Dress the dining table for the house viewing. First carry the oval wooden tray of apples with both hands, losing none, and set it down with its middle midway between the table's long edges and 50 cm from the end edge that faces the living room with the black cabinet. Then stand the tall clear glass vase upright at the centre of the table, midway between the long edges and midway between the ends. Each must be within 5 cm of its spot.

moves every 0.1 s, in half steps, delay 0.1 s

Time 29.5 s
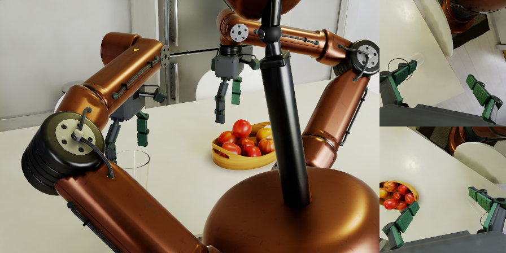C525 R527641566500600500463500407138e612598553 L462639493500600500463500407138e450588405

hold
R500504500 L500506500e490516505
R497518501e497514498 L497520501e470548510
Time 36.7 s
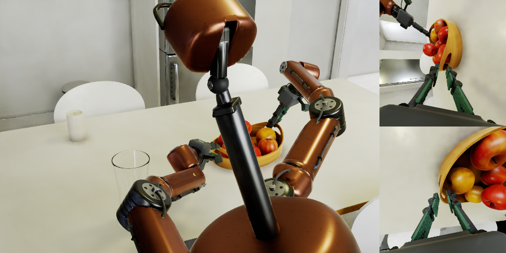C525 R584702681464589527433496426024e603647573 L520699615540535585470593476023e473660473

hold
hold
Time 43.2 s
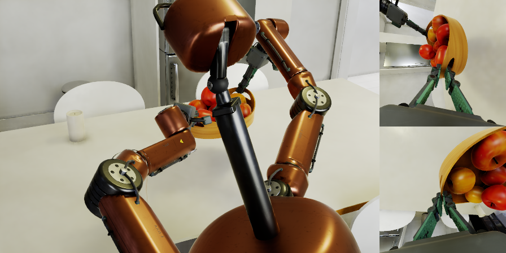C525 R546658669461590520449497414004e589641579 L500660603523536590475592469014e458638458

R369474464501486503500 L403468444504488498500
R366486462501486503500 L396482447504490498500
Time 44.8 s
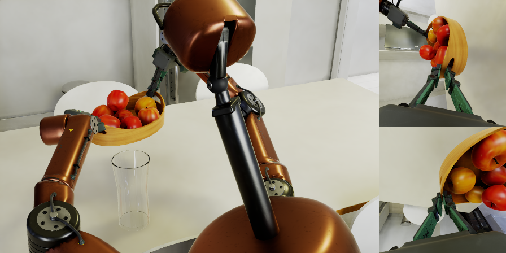C525 R462658652459590517456497410004e542650588 L421659583517536592477592468014e432652436

R455614489498506503500e537538513 L441610501503504499500
R473620490 L461618502e502576515
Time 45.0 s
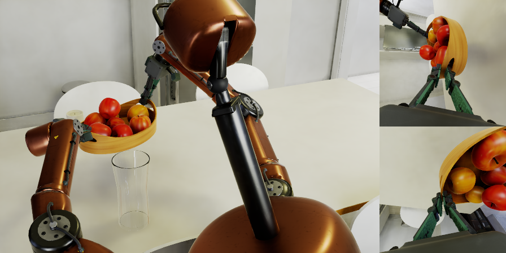C525 R456667651460590518454497411004e542653589 L414668583519536591477592468014e432659439

R485618491 L476618501e501572510
R495608492 L488608500e499566502
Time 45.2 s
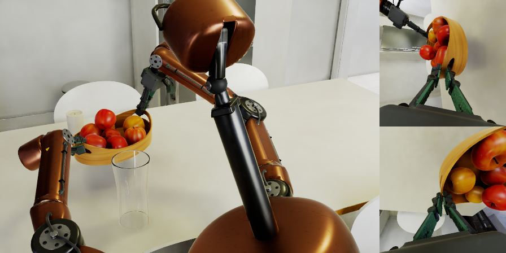C525 R452677651459589519452497412004e545656590 L409678583520536591476592469014e432666441

R500594493 L497594498e497560498
R503576492 L501574498e499548497
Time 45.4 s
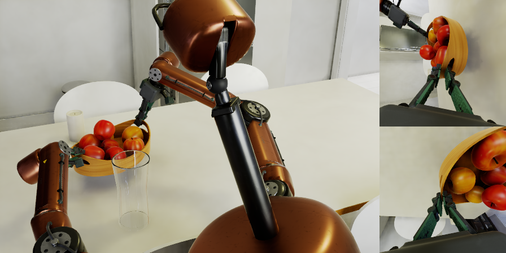C525 R451688651459589519452496412004e549658591 L408689583520536591476592469014e432672441

R503556495 L503556499e500538500
R506536494 L504534500e502526501
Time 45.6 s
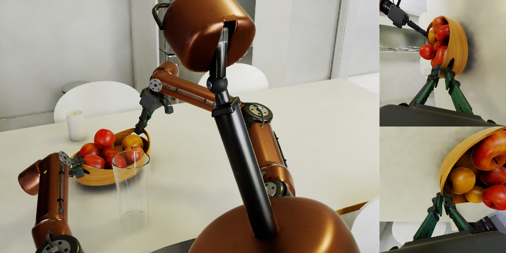C525 R451694651459589519452496412004e551660591 L407695583520536591476592469014e432676441

R505518496 L504518500e500516500
R503504495 Le500508500
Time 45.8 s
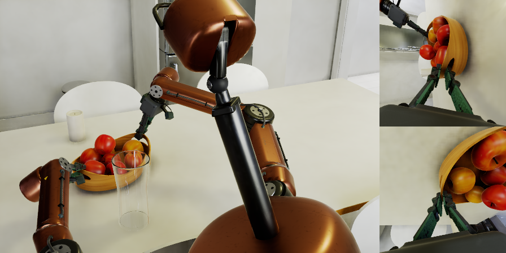C525 R451701651459589518452496412004e553661591 L408701583520536591476592469014e432679441

hold
R502496497
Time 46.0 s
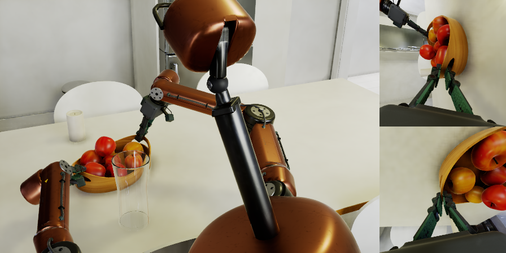C525 R451702651459589519452496412004e553661592 L408703583520536591476592469014e432680441

hold
hold
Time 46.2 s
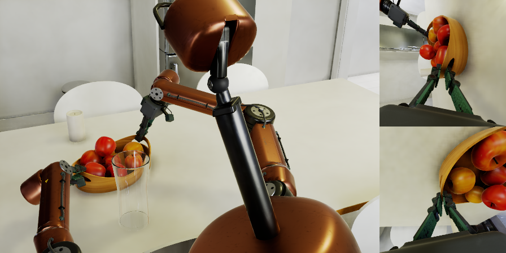C525 R451702650459589519452496412004e553661592 L408703583520536591476592469014e432680441

E492496
E468485
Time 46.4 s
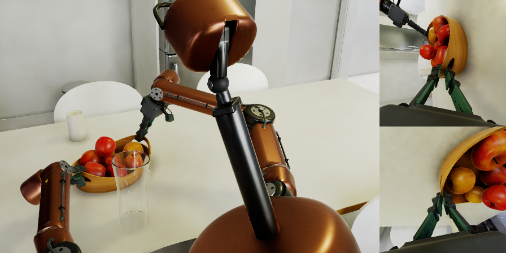C525 R451702650459589519452496412004e553661592 L408703583520536591476592469014e432680441

E435470
E403456
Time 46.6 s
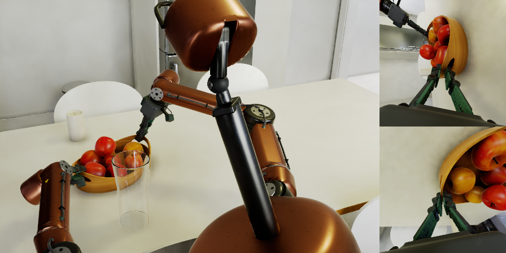C525 R451702650459589519452496412004e553661592 L408703583520536591476592469014e432680441

L504496500503500499500 E386448
E387449
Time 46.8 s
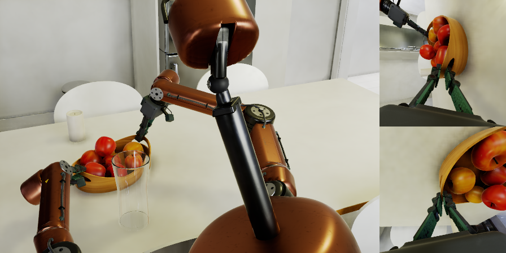C525 R451702650459589519452496412004e553661592 L408703583520536591476592469014e432680441

E408458
E442474
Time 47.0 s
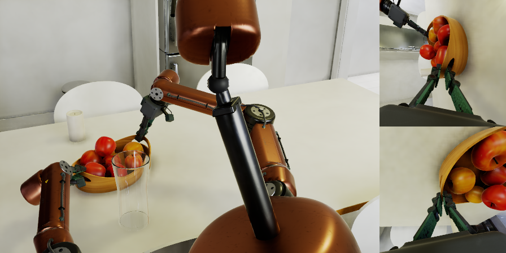C525 R451702650459589519452496412004e553661592 L408703583520535591476592470014e432680441

hold
hold
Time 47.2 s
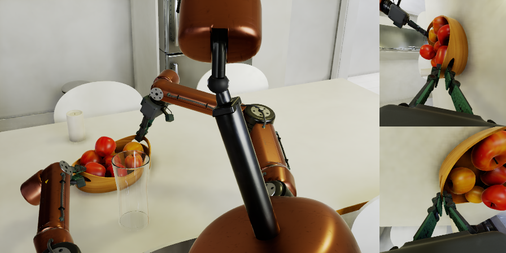C525 R451702650459589519452496412004e553661592 L408703583520535591476592470014e432680441

hold
hold
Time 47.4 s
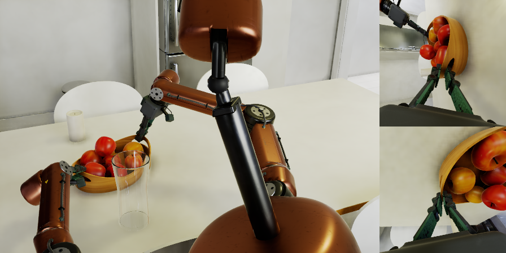C525 R451702650459589519452496412004e553661592 L408703583520535591476592470014e432680441

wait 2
R502500496500500500518 L504498502502500498510
L504498502502500498507
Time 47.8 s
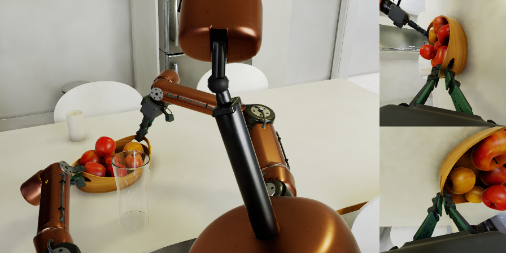C525 R451702650459589519452496412004e553661592 L408703583520535591476592470014e432680441

hold
hold
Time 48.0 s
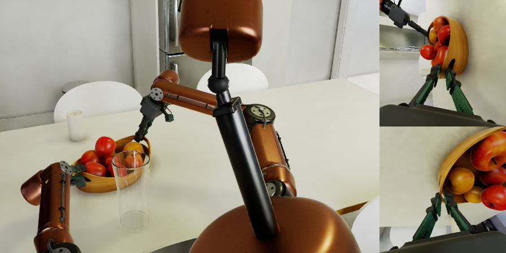C525 R451702650459589518452496412011e553661592 L408702583520535592476592470018e432681441

hold
hold
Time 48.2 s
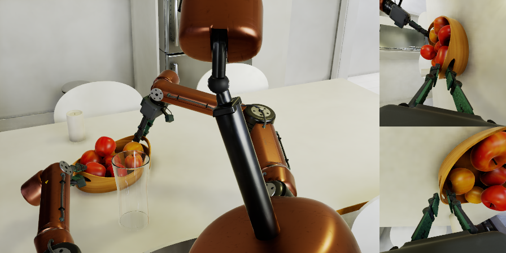C525 R451702650459589519452496412024e553661592 L408702583520534592477593470021e433681441

R502494500 L500496496
R502478500 L496492480
